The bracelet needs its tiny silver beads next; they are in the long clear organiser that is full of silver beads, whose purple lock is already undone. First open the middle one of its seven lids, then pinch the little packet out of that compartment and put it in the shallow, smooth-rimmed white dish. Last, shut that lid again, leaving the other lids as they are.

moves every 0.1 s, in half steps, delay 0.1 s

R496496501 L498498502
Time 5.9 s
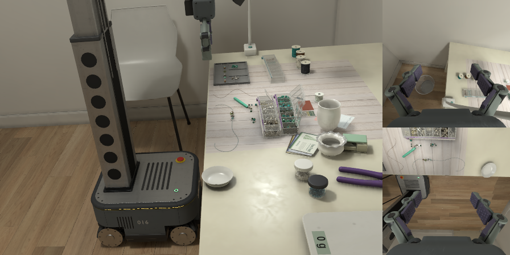C530 R505594514500600500494500400106e439490514 L573569689583555495504485401106e446555696

R496498501e500502500
R496502501e498508500
R498508502e498516500 Le506512499
R497516504e498522500 L497496504e508520499
R497522504e500528500 Le510526500
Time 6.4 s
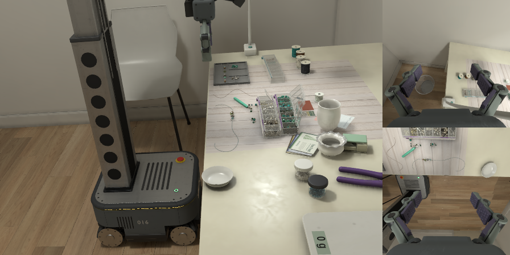C530 R505596514500600500494500400106e439491514 L573569688583556495504485401106e447556696

R497530504e500534500 Le512532500
R498534502e500538500 Le514538498
R498540502e500544500 Le517544497
R498544502e500548500 Le521548498
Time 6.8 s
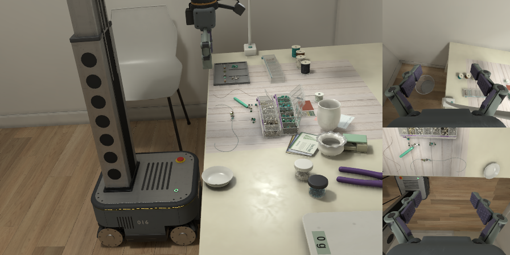C530 R505601514500600500494500400106e438496514 L573569689583556495504485401106e448561696

R496548501e500552500 Le523550498
R496550501e494564501 L500496502e525552496
R498552502e489572504 Le527550497
R498554502e489574504 Le529552497
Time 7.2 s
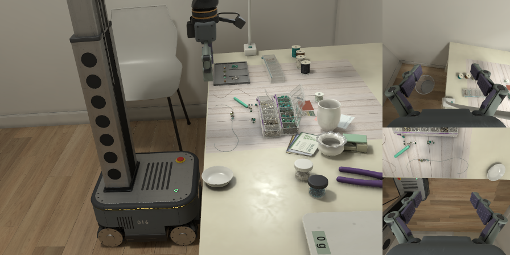C530 R505610514500600500494500400106e438505514 L573569689583556495504485401106e451569696

R498552502e496564501 Le531552497
R498550502e500554500 Le531552497
R497548504e509538497 Le533550498
R497546504e509536497 Le531546497
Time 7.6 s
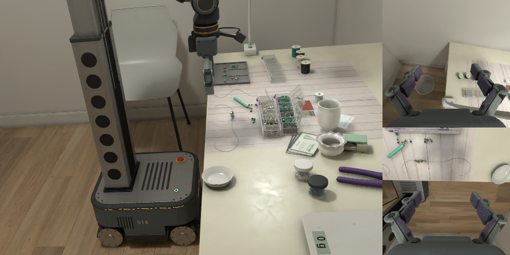C530 R505619514500600500494500400106e437516515 L573569689583556495504485401106e456578696

R498540502e506534499 L498500502e529542497
R498534502e502536500 Le525534496
R496528501e500532500 Le523528496
R496522501e498528500 L497500504e518522499
